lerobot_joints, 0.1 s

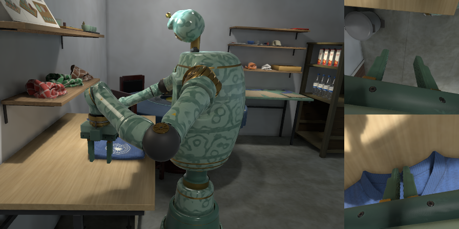R joints 35 64 -53 77 94 -78 -59, 406 -502 814, 1 1 -100, -100 2 -1, 8. L joints 51 61 -46 124 123 -131 3, 377 295 1023, 1 0 -100, -99 15 -1, 47. Torso joints 390. Base. Camera 205 1100 1397, -7 -96 -26, -100 6 5
{"right_j1.pos": 34.6, "right_j2.pos": 64.4, "right_j3.pos": -52.6, "right_j4.pos": 76.9, "right_j5.pos": 93.7, "right_j6.pos": -77.9, "right_j7.pos": -58.9, "right_grip.pos": 7, "left_j1.pos": 50.7, "left_j2.pos": 60.8, "left_j3.pos": -45.6, "left_j4.pos": 124.3, "left_j5.pos": 123.2, "left_j6.pos": -131.2, "left_j7.pos": 2.8, "left_grip.pos": 42, "t1.pos": 390.2, "forward.pos": 0.0, "left.pos": 0.0, "turn_left.pos": 0.0}

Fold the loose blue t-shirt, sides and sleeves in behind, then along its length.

{"right_j1.pos": 34.5, "right_j2.pos": 64.0, "right_j3.pos": -52.7, "right_j4.pos": 76.2, "right_j5.pos": 93.5, "right_j6.pos": -77.6, "right_j7.pos": -59.2, "right_grip.pos": 4, "left_j1.pos": 50.9, "left_j2.pos": 60.7, "left_j3.pos": -45.8, "left_j4.pos": 124.2, "left_j5.pos": 123.3, "left_j6.pos": -131.3, "left_j7.pos": 3.0, "left_grip.pos": 42, "t1.pos": 390.0, "forward.pos": 0.0, "left.pos": 0.0, "turn_left.pos": 0.0}
